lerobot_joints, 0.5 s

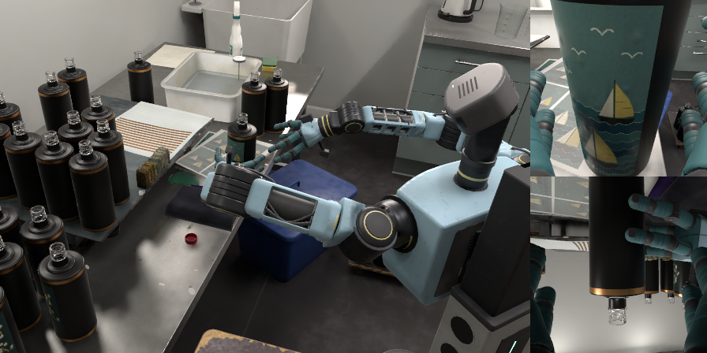R joints 84 16 -81 88 60 -39 -63, 582 148 154, 52 71 -47, -81 58 0, 112, tips 19 -66 131, 19 66 131, -19 66 131, -19 -66 131. L joints -60 126 24 93 -103 -37 -65, 632 246 90, 75 -65 -13, -65 -76 0, 112, tips 18 66 131, 19 -66 131, -19 -66 131, -19 66 131. Torso joints 505. Camera -479 790 885, 72 -41 -57, -47 -88 5
{"right_j1.pos": 84.4, "right_j2.pos": 16.3, "right_j3.pos": -80.5, "right_j4.pos": 88.3, "right_j5.pos": 60.1, "right_j6.pos": -39.3, "right_j7.pos": -63.1, "right_grip.pos": 100, "right_thumb_x.pos": 18.6, "right_thumb_y.pos": -65.9, "right_thumb_z.pos": 131.1, "right_index_x.pos": 18.6, "right_index_y.pos": 65.7, "right_index_z.pos": 131.2, "right_middle_x.pos": -18.6, "right_middle_y.pos": 65.7, "right_middle_z.pos": 131.2, "right_ring_x.pos": -18.6, "right_ring_y.pos": -65.8, "right_ring_z.pos": 131.2, "left_j1.pos": -59.8, "left_j2.pos": 126.1, "left_j3.pos": 23.8, "left_j4.pos": 93.0, "left_j5.pos": -103.3, "left_j6.pos": -37.1, "left_j7.pos": -64.8, "left_grip.pos": 100, "left_thumb_x.pos": 18.5, "left_thumb_y.pos": 66.4, "left_thumb_z.pos": 130.8, "left_index_x.pos": 18.6, "left_index_y.pos": -65.8, "left_index_z.pos": 131.1, "left_middle_x.pos": -18.6, "left_middle_y.pos": -66.0, "left_middle_z.pos": 131.3, "left_ring_x.pos": -18.6, "left_ring_y.pos": 65.7, "left_ring_z.pos": 131.4, "t1.pos": 505.0}

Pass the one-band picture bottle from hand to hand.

{"right_j1.pos": 84.4, "right_j2.pos": 16.4, "right_j3.pos": -80.5, "right_j4.pos": 88.2, "right_j5.pos": 60.2, "right_j6.pos": -39.3, "right_j7.pos": -63.1, "right_grip.pos": 100, "right_thumb_x.pos": 18.6, "right_thumb_y.pos": -65.8, "right_thumb_z.pos": 131.2, "right_index_x.pos": 18.6, "right_index_y.pos": 65.7, "right_index_z.pos": 131.2, "right_middle_x.pos": -18.6, "right_middle_y.pos": 65.7, "right_middle_z.pos": 131.2, "right_ring_x.pos": -18.6, "right_ring_y.pos": -65.7, "right_ring_z.pos": 131.2, "left_j1.pos": -37.0, "left_j2.pos": 120.1, "left_j3.pos": 0.6, "left_j4.pos": 95.6, "left_j5.pos": -127.9, "left_j6.pos": -51.6, "left_j7.pos": -45.3, "left_grip.pos": 100, "left_thumb_x.pos": 18.5, "left_thumb_y.pos": 66.5, "left_thumb_z.pos": 130.8, "left_index_x.pos": 18.6, "left_index_y.pos": -66.1, "left_index_z.pos": 131.2, "left_middle_x.pos": -18.6, "left_middle_y.pos": -66.2, "left_middle_z.pos": 131.4, "left_ring_x.pos": -18.6, "left_ring_y.pos": 65.9, "left_ring_z.pos": 131.5, "t1.pos": 505.1}
